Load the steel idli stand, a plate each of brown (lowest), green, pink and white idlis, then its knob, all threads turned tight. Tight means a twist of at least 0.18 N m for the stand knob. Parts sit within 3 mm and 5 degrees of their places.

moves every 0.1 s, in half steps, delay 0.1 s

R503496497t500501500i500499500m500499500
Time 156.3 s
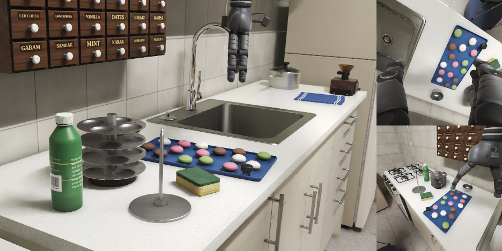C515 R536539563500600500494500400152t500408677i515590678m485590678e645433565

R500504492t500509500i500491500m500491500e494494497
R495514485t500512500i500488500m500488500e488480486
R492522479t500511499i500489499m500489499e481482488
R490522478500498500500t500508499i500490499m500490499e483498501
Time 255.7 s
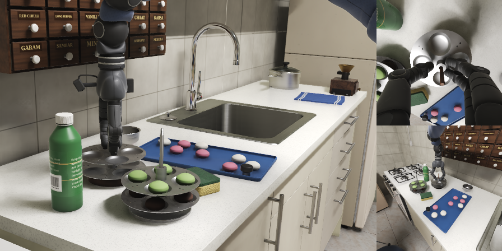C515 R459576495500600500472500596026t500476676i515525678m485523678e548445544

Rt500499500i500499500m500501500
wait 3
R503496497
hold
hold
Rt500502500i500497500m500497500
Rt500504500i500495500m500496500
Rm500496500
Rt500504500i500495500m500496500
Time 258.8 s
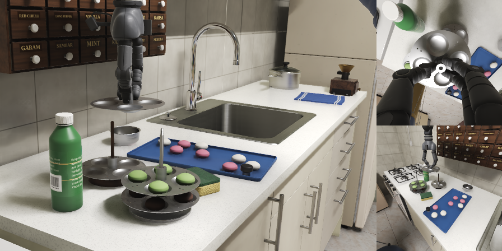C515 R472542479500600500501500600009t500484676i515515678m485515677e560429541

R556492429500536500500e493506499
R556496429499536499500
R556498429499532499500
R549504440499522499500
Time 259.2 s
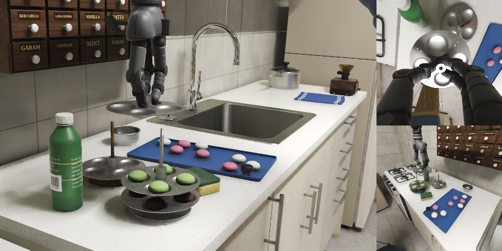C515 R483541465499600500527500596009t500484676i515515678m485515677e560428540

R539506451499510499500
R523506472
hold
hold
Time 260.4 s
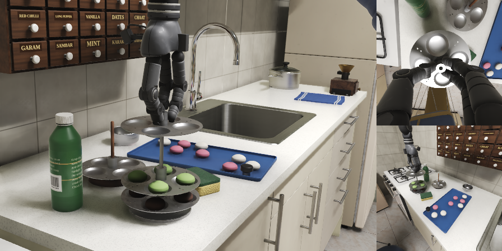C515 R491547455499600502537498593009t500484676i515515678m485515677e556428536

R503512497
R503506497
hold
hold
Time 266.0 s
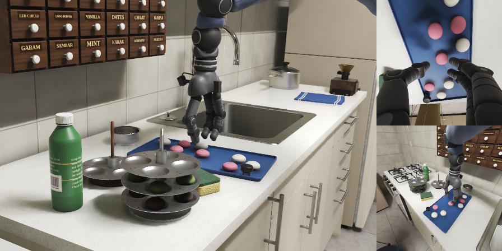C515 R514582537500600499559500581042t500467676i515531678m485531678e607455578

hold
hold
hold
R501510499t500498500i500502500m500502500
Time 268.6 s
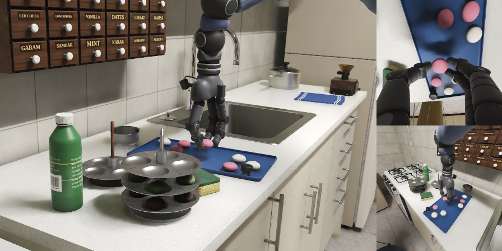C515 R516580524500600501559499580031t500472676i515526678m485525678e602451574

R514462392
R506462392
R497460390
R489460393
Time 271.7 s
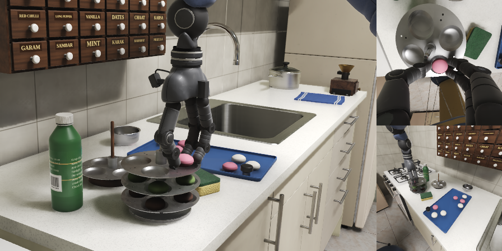C515 R503568454500600500559500581034t500470676i515527678m485527678e552436540

hold
hold
R501486499
R501466499
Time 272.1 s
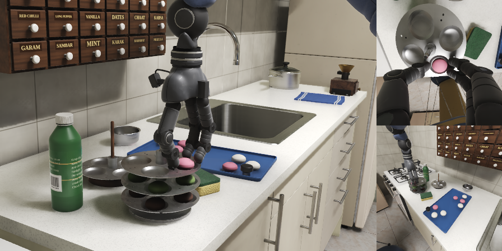C515 R503568454500600500559500581040t500468676i515530678m485530678e552436540

R508450512i500501500m500502500
R522444539e560494541
R532462566i500501500e571512564
R534492588i500501500e572532576
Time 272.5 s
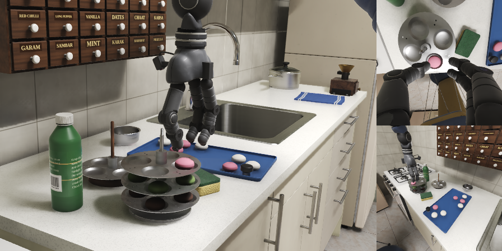C515 R505558460500600500559500581041t500467676i515531678m485531678e560433544

R527516598t500499500e565546575
R515528603501502499500e559552569
R502526596503512500500e551552563
R495524589503524500500e544546550
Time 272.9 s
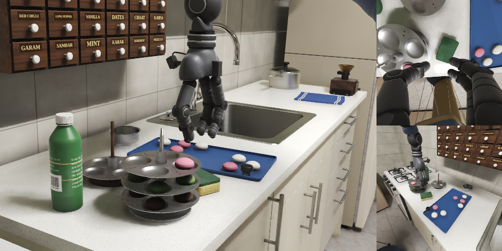C515 R510562481500600499560501580042t500467676i515532678m485532678e575441559

R490522585503532500500e543518530
R486522581503536500500e538510524
R484520577503538500500
R483520576503538500500
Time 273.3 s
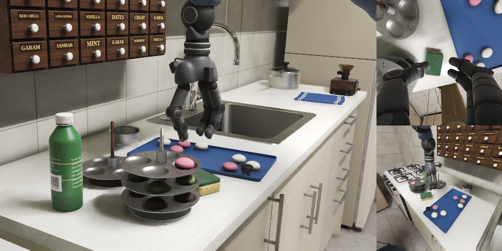C515 R507567498501600499577500564043t500467676i515532678m485532678e584447567

R481520575501538501500e524524521
R481520575501536501500e522508512
R481518575503536503500e520508510
R481520575504538501500e515524516
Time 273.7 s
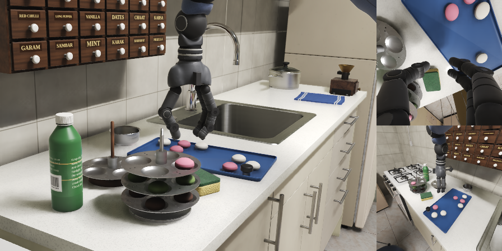C515 R503572515501600499591500542043t500467676i515532678m485532678e589451571

R481522575503538500500
R481522575503536500500
R480524573501536501500
R480526576501534501500
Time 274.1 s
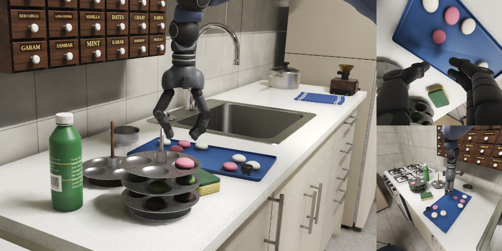C515 R499577531501600499599499516043t500467676i515532678m485532678e592455574

R482530567501526501500
R487530550501514501500
R493522531
R498508514
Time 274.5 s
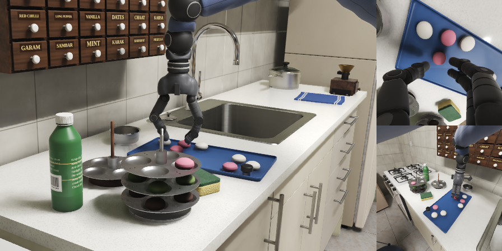C515 R495584544501600499600499500043t500467676i515532678m485532678e593461577

hold
hold
hold
hold
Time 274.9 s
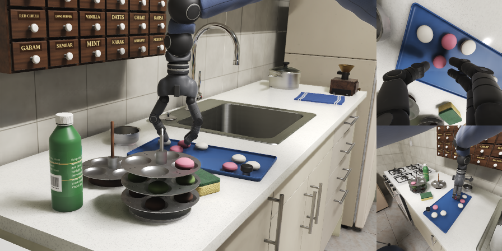C515 R495585545500600499600500500043t500467676i515532678m485532678e593461577

hold
R501496496
hold
R501496496
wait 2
R501510499t500499500i500502500m500502500e493514505
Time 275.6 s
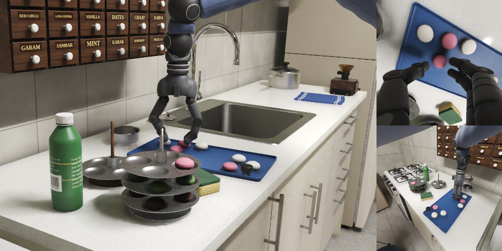C515 R495584545500600499600500500043t500467676i515532678m485532678e593461577

R501522499e492518506
R503526497500502500500m500501500e490518505
R503522497e492516503
R503516497e494512503
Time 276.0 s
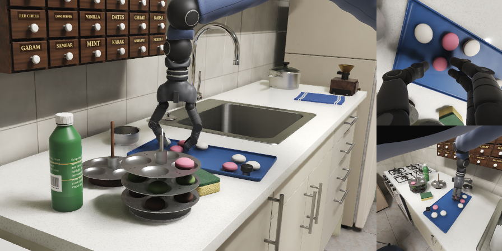C515 R495589545501600499600499499045t500466676i515533678m485533678e591463577

R501512499e494512503
hold
hold
R503498497
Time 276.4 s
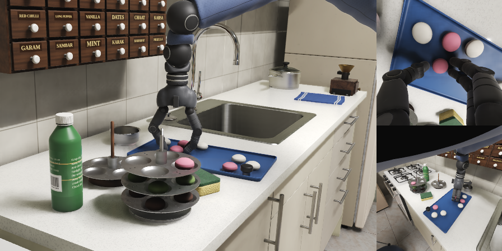C515 R495592545500600499600500499045t500466676i515533678m485533678e590464578

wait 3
Rt500507500i500492500m500491500
Rt500511500i500488500m500488500
Rt500511500i500488500m500488500
Rt500501500i500499500m500499500
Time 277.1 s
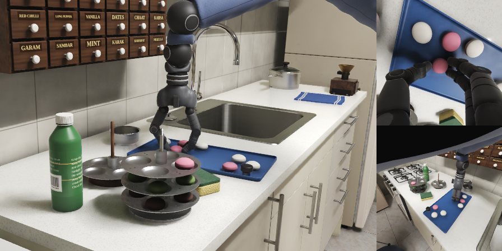C515 R495592545500600499600500499032t500472677i515526678m485526679e591465578

Rt500503498i500499498m500498498
Rt500507497i500496498m500496498
R503486497
R503466494t500507498i500495499m500494498
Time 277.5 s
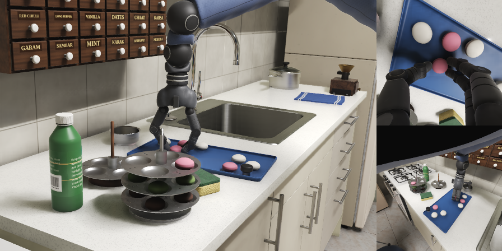C515 R495592545500600499600500499031t500473676i515526678m485526678e591465578

R502444474
R499432442
R497430417i500495499
R495432407501498499500e470458470
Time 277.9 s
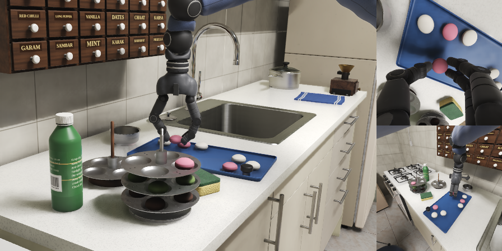C515 R494581537500600499600500499031t500473676i515526678m485525678e591460576

R495436404
R497438402
R497438402
R497438402
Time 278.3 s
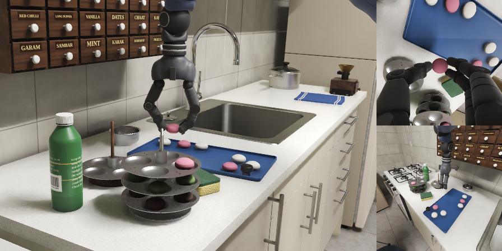C515 R493568518500600501600500500030t500473676i515526678m485525678e585449568

R498440401e470462462
R496440400e468464461
R496442400e468462458
R496442400497498500500e469458453
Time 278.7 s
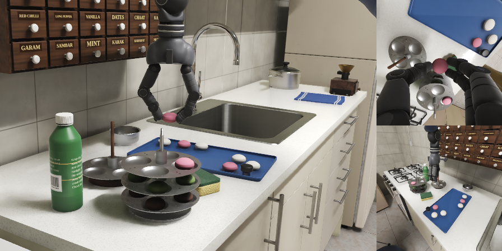C515 R492556497500600501600500500030t500473676i515526678m485525678e578439559

R495444398e468462452
R495446395e465464449
R496454394e463466445
R495458393e460468442
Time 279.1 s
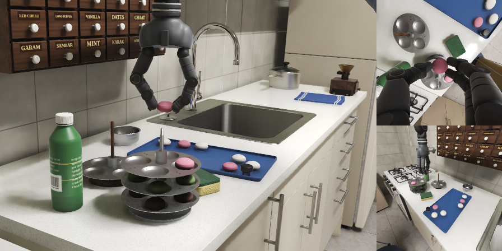C515 R491545476500600500600500501030t500473676i515526678m485525678e571429548

R496470391e447492452
R496486388499498499500e431512459
R495520401e427522461
R496556421e429528465
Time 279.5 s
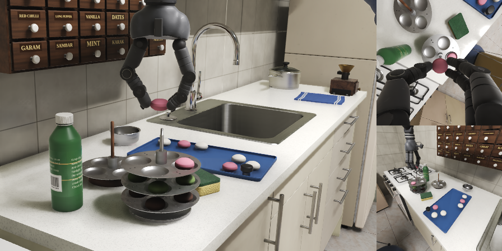C515 R490541454501600500600499502030t500473676i515526678m485525678e560425536

R499582445499500501500e435538479
R501594469e444546493
R504584487e456546504
R504566498
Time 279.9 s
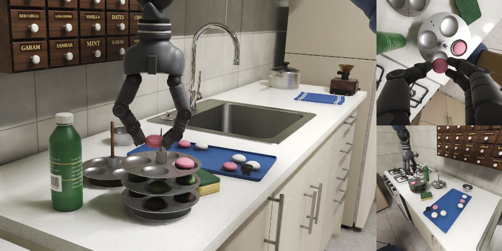C515 R489558444501600500600499502030t500473676i515526678m485525678e546430529

R504544498
R504530498
R503516497
hold
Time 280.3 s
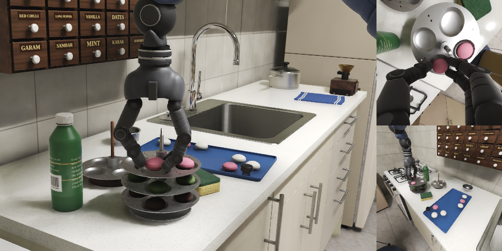C515 R489567444501600500600499502030t500473676i515526678m485525678e541436529

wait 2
Rt500504499i500497499m500497499
Rt500501500i500499500m500499500
Rt500498500i500502500m500501500
Rt500497500i500503500m500503500
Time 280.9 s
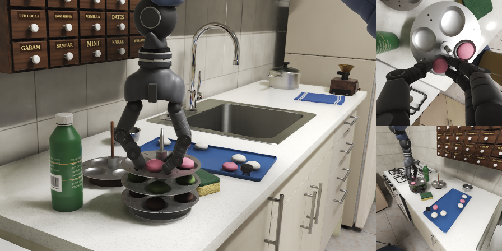C515 R489568444501600500600499502031t500472676i515526678m485526678e541436529

Rt500496500i500504500m500504500
hold
hold
hold
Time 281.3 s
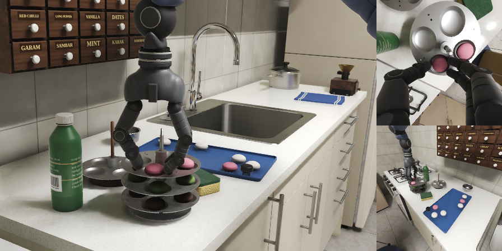C515 R489568444501600500600499502039t500468676i515530678m485530678e541436529

R501486499
R501466499
R503438500i500501500m500501500e519498517
R506414503500498500500m500502500e524504530
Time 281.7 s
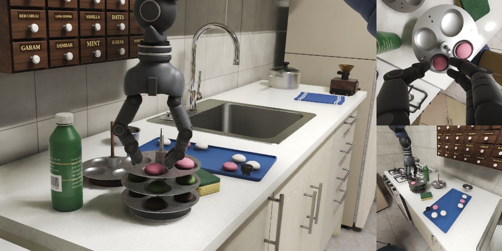C515 R489563444501600500600499502040t500468676i515531678m485530678e542434529

R514408521t500499500e541494535
R526414543500498500500e563480541
R540440563501496499500e577478549
R551476578
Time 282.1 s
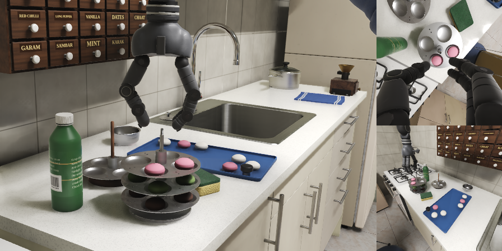C515 R492546451500600499600500504042t500467676i515531678m485532678e552432537

R555510585501496499500
R554530587
R551540584503496500500e558548576
R551544581503496500500e560544568
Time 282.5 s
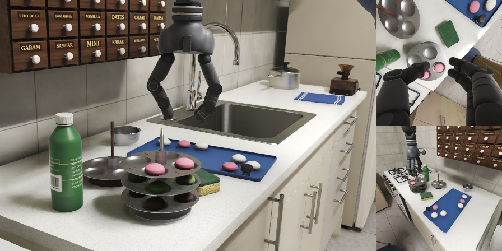C515 R503549469500600499600500506042t500467676i515531678m485532678e568434550

R552548580501496499500e564538561
R552550577501496499500e570522550
R550552575501496501500e568532550
R549552574501496501500e566548555
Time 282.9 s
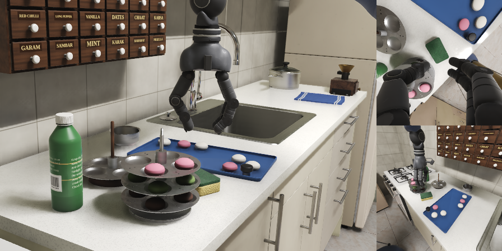C515 R514560486500600499600500510042t500467676i515531678m485532678e581442563

R549556577e567544548
R549558577501496499500e567550548
R547556573503496500500e566548543
R546558569e563550541
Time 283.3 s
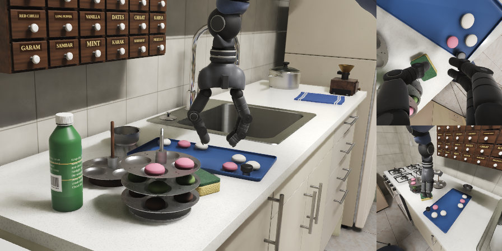C515 R524572502500600499599500512042t500467676i515531678m485532678e596451573

R540554558503498500500e551554536
R528546541e534542525
R517532523e518518510
R506512508e507502504
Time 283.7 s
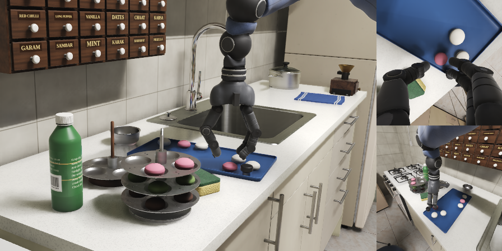C515 R531583513500600499599500513042t500467676i515531678m485532678e607461580

hold
hold
hold
R501510499t500501500i500499500m500499500
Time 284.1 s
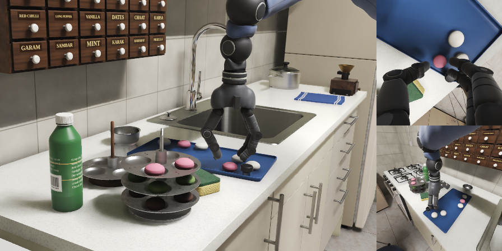C515 R531584514500600500599500513042t500467676i515531678m485532678e607460580

R501522499t500504499i500496499m500496499
R501528499t500501500i500499500m500499500
R503524497t500503499i500497499m500497499
R503518497t500499501i500501501m500500501
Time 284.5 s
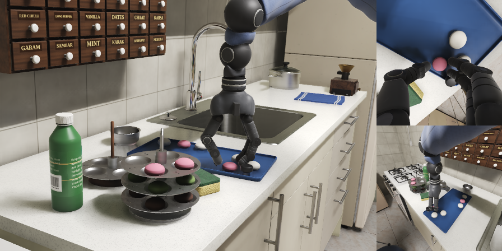C515 R531589514501600500599499513038t500469676i515529678m485530678e605461580

R503512497
Rt500499501
R501500499
hold
hold
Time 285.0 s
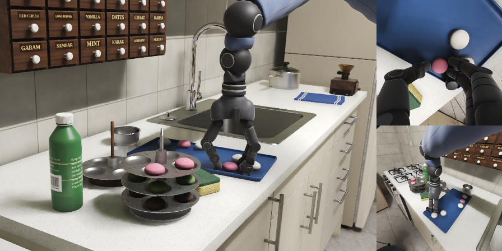C515 R531592514500600500599500513039t500468677i515530679m485530679e604463580

Rt500509500i500494500m500494500
Rt500511500
Rt500506500i500494500m500494500
R503500497t500502499i500498499m500497499
R503500497t500504498i500495498m500495498
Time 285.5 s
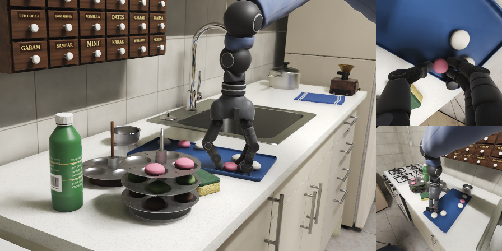C515 R531591514500600500599500513031t500473678i515527679m485527679e604463580

Rt500508497i500494498m500493498
Rt500510497i500493498m500492498
Rt500509497
R503488497
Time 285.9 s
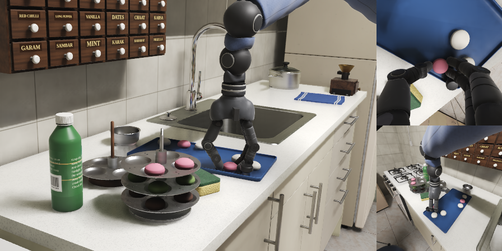C515 R531592514500600500599500513030t500474677i515526678m485527678e604463580

R501468496
R489444482
R473430462500498500500
R458426443
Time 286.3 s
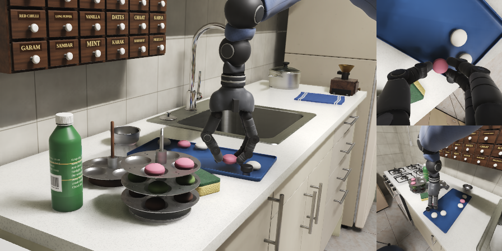C515 R529584512500600500599500513030t500474676i515526678m485527679e605459579

R449430435
R447434430
R446438429
R443446426499498501500e444452446
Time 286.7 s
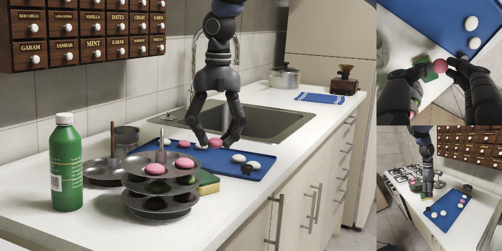C515 R518570499501600501599499514030t500474676i515526678m485527679e593442567

R441454422e436460445
R436464418
R434476415497498500500e423476441
R435488417e417508457
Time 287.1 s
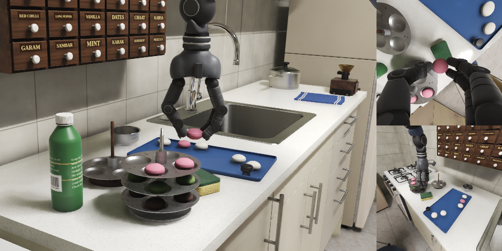C515 R505562483501600501599499515030t500474676i515526678m485527679e579431553

R441498425e418528471
R456510444499500501500e429544489
R476522467e449546503
R492528485e471538509
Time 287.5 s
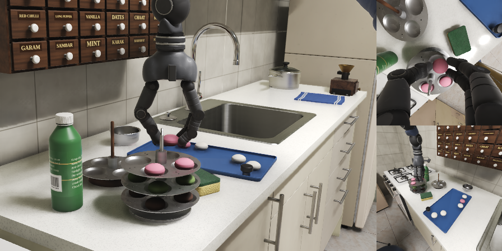C515 R494563469501600500599499516030t500474676i515526678m485527679e561433545

R501524493
R503514497
R503506497
hold
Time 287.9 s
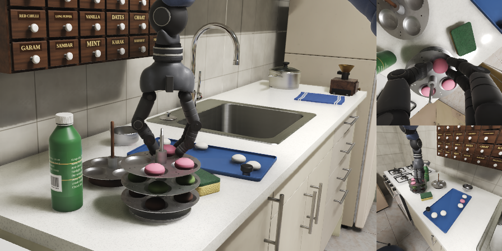C515 R493568468501600500599499516030t500474676i515526678m485527679e557437545

hold
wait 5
Rt500504499i500497499m500496499
Rt500501500i500499500m500499500
Rt500499500i500502500m500502500
